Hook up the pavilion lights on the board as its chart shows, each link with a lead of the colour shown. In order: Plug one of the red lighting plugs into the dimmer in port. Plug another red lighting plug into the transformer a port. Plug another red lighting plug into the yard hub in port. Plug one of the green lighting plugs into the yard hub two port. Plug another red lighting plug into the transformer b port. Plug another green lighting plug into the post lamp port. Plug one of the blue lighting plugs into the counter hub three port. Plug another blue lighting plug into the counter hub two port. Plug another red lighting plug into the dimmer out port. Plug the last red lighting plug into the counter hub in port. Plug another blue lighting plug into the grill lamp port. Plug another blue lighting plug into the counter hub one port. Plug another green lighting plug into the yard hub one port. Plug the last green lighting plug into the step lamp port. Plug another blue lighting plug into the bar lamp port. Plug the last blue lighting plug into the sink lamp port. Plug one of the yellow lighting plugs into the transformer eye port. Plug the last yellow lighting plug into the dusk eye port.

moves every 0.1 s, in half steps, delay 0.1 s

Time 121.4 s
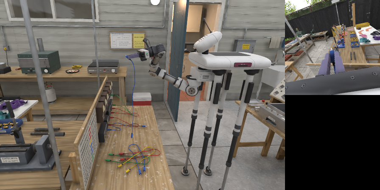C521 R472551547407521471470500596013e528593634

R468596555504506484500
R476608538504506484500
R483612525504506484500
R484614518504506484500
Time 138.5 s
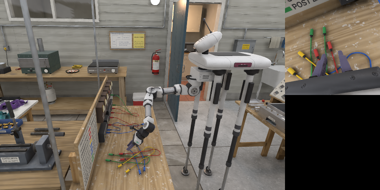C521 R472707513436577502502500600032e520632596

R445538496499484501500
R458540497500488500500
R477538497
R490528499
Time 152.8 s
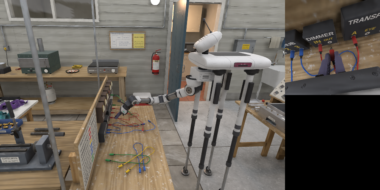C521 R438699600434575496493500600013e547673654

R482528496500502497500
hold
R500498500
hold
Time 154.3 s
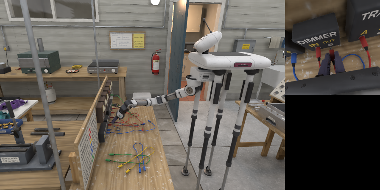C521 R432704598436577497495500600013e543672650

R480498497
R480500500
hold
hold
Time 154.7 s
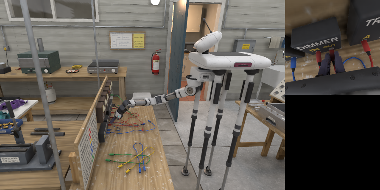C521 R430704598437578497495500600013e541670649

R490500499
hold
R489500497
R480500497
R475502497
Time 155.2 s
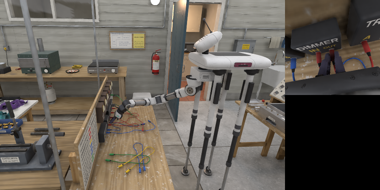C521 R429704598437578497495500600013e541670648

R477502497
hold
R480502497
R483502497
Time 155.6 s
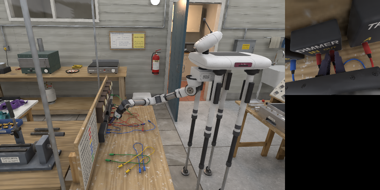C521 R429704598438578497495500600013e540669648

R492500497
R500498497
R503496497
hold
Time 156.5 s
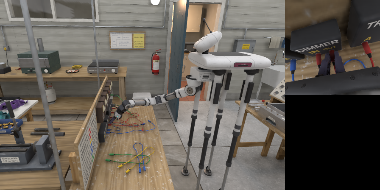C521 R429704598436577497495500600013e541670648

R513480501500498500500
R531458503500492500500
R554446503501476501500
R571450503501458501500
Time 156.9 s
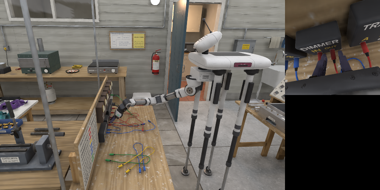C521 R433699598436577494491500600032e544669653

R582470503500446500500e557502571
R585488503500442500500
R588498503500440500500
R588500503500440500500
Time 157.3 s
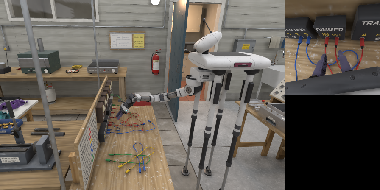C521 R449693599442576472455499589032e556671667

R589500504500440500500
R589502504500442500500
R591508503500440500500
R592514504499440499500
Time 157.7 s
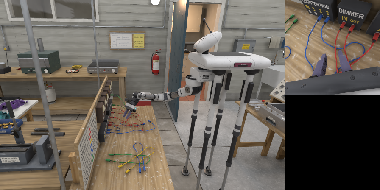C521 R467693600458576451423499564032e567671675

R592522507500440497500
R592524507501440499500
R592526507500440500500e531510508
R588526508500444500500e528510506
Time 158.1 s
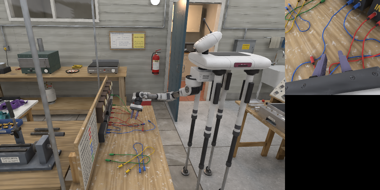C521 R486697601483577438404500526032e574673678

R574522508501452499500e520506506
R557516506501464499500
R533510504500480497500
R513504501499492499500
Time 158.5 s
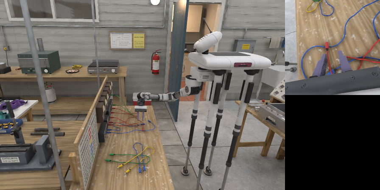C521 R500701602502577436400500497032e578674679

hold
hold
R504516479501504499489
R510532459501508499500
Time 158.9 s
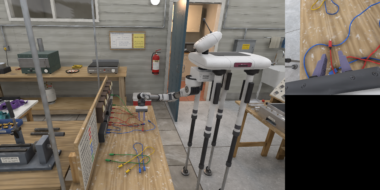C521 R501701602503576435400500495032e578674679

R515546439500512500500
R517552435500514500500
R513552445500510500500
R506546466500506500500
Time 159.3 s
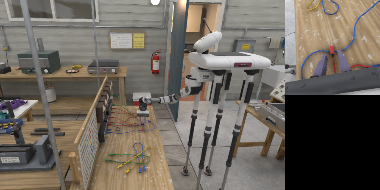C521 R504711590498577436400501503021e580681674

R501532484
R500520497
hold
hold
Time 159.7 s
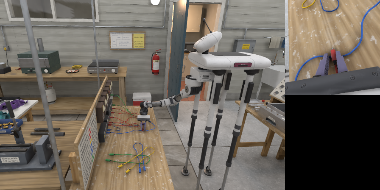C521 R504717587497576436400500505021e581683673

hold
R500504503500500500479
hold
hold
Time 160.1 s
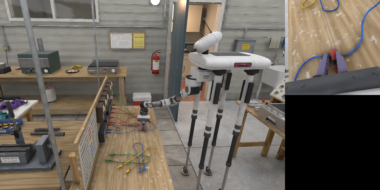C521 R504717587497576435400500505021e581683673

hold
hold
hold
hold
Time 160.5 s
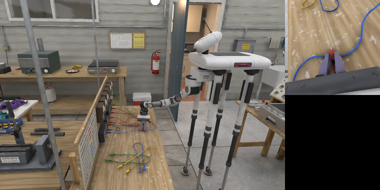C521 R504717587496576435400500505013e581683673

hold
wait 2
R501474499501502499500
R496442496501504499500e482484507
R482414484500512500500e466478503
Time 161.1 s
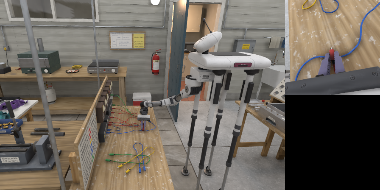C521 R504711587496577436400500507013e580681674

R467402473500520500500e452472500
R460398466500526500500
R456398465499528499500
R456398465497528500500
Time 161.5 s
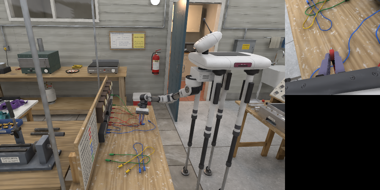C521 R496691581485577438403500524013e568674674

R455398463499528501500
R452404461499532501500
R443412455500538500500
R431436445499546499500e422454456
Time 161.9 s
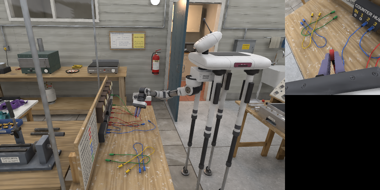C521 R485671573471577443411500545013e553662670

R419462437499554499500e421464441
R411486434499558501500e423470427
R407498432499560501500
R409512432500560500500
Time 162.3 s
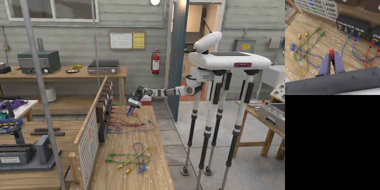C521 R468666559451577458435501576013e537655656

R415528435500560500500
R426556446501552501500
R439582459500542500500
R448598468500534500500
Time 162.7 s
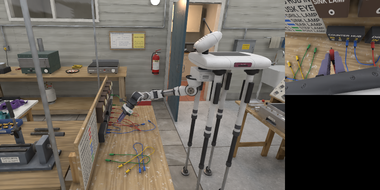C521 R452676548440577479467501595013e528654637

R452604469500530500500
R453604470501528501500
R453598473501526499500
R462580479501522499500
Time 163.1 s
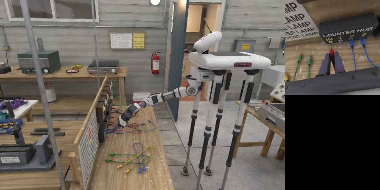C521 R442695541437577491487500599013e526659622

R472560486500516500500e494502455
R484534493501508501500
hold
R500504503500500500500
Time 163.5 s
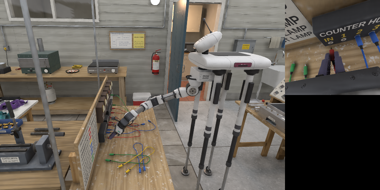C521 R438703539436576497495500600013e526659616

hold
hold
hold
R492502500
R483502497
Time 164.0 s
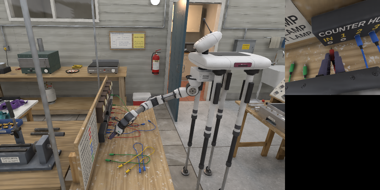C521 R438703539436577496495500600013e526660616

R480502497
R483502497
R483500500
R483500500
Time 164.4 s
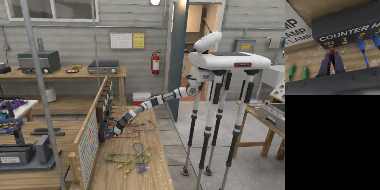C521 R434704539436577496495500600013e525658613

R487502499
hold
R492502500
hold
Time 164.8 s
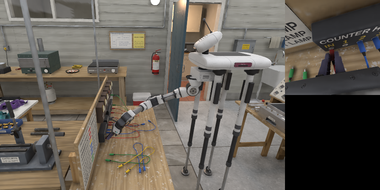C521 R434704539436577497495500600013e525658612

R490502499
R482504499
R476504499
R476504499
hold
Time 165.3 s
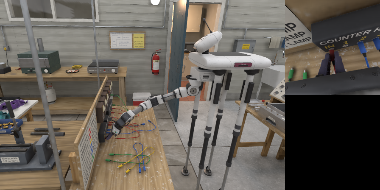C521 R432704539437578497495500600013e525657610

hold
hold
R494498500
R504496501
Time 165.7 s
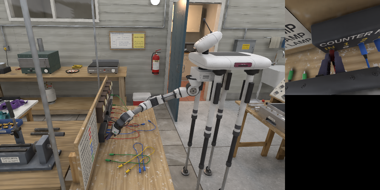C521 R432704539437578497495500600013e525657611

R507496501
hold
hold
R501498499500502500520
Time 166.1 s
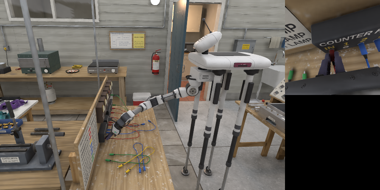C521 R432704539436577496494500600013e525658612

R499500499
R497500500
R500496500
R517478497500496500500
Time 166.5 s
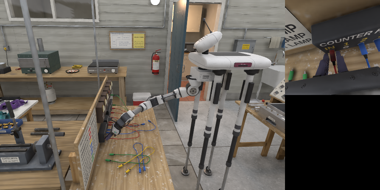C521 R432704539436577497495500600032e525658611

R538456493500492500500
R561446473500476500500
R576450452500458500500
R579468435501444501500
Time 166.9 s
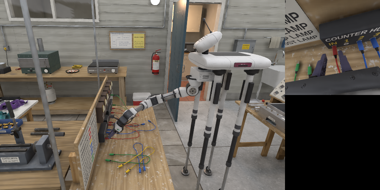C521 R441696535436576489483500599033e525657619

R575486428501440501500
R572496425500438500500
R572496425500436500500
R571496426500436500500
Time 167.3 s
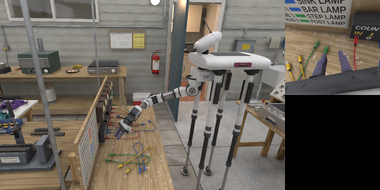C521 R456693520446576464444500583033e526657622

R572496425500436500500
R572498428500436500500
R572498428500436500500
R572496431499438499500
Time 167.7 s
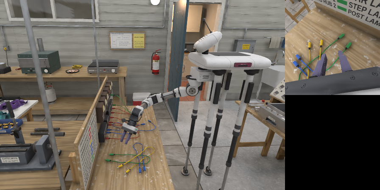C521 R471692506468577445413499550033e524655619

R573496429497438500500
R572496433499438501500
R569496436499440501500
R561496448500448500500
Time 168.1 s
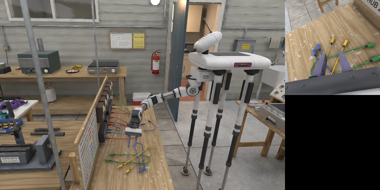C521 R486691491495577436400500507033e524654610

R545498460500460500500
R524500479500478500500
hold
R503500500
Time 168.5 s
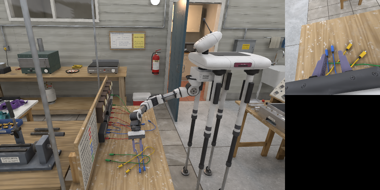C521 R494691484511576437401500483033e524653603

hold
R501504499500500500496
R501522490500502500500
R504542479500504500500
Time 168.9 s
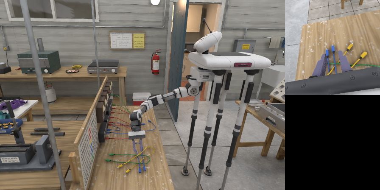C521 R494692484511576436401500483033e524654603

R506562466500506500500
R508572458500508500500
R510578456500510500500
R510576459500508500500
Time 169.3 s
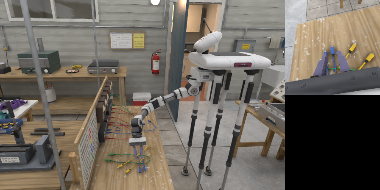C521 R496705477508576436401501488029e527659596

R507566470500506500500
R503550480
R500532492
R501518496
